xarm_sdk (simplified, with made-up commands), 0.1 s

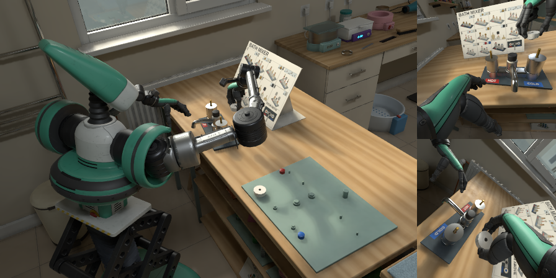R 608 -200 159, -2 0 -100, 59 81 -1, 35, tips 15 21 124, 24 71 125, 6 71 125, -10 42 56, -22 41 51. L 529 54 73, -6 -46 -89, -97 23 -5, 96, tips 15 12 123, 21 -106 124, 4 -106 125, -13 -107 122, -28 -104 102. Base. Camera -527 -834 927, 67 47 -58, 51 -85 -10
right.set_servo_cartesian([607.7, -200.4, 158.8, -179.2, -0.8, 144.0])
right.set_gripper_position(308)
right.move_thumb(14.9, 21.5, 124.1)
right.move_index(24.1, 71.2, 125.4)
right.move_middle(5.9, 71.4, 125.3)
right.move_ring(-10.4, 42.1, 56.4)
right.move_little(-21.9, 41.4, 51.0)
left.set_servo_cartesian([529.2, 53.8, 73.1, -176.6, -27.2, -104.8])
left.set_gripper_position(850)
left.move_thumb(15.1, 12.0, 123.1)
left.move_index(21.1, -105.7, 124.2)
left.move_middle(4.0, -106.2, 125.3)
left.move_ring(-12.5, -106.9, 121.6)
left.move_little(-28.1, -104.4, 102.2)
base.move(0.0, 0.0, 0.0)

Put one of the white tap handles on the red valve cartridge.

right.set_servo_cartesian([624.4, -144.4, 173.4, -179.7, -0.7, 147.0])
right.set_gripper_position(177)
right.move_thumb(16.5, 38.2, 120.4)
right.move_index(22.9, 62.0, 123.5)
right.move_middle(5.5, 62.9, 122.1)
right.move_ring(-10.7, 42.3, 56.3)
right.move_little(-21.1, 40.6, 51.5)
left.set_servo_cartesian([529.1, 54.0, 73.1, -176.6, -27.2, -104.8])
base.move(0.0, 0.1, 0.0)
